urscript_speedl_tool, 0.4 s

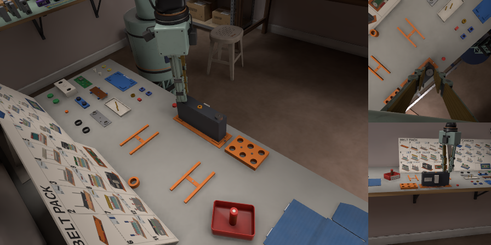R -54 483 629, 0 100 0, 10 0 99, 31. Base. Camera 606, -7 71 70, 100 9 0

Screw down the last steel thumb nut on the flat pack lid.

speedl(in_tool([0.000, 0.000, 0.000, -0.01, 0.02, -1.54]), a=5)
rq_move(210)
set_base([0.000, 0.000, 0.000])
